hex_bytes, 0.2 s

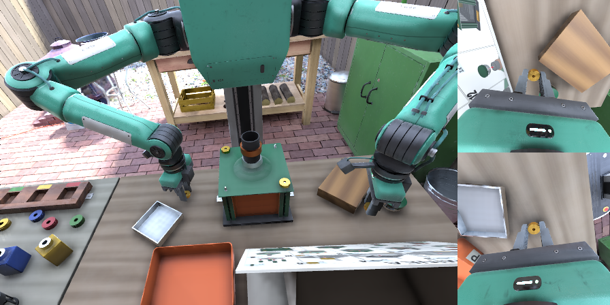R -203 542 448, 0 100 0, 28 0 96, 25. L 298 514 339, 0 100 1, 29 -1 96, 24. Base. Camera 1392, -8 65 75, 99 12 0

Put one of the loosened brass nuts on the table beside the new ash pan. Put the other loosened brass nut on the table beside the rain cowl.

8067FC88C7FC7FE849FFF7507C492E7ED80B933FF7800800800
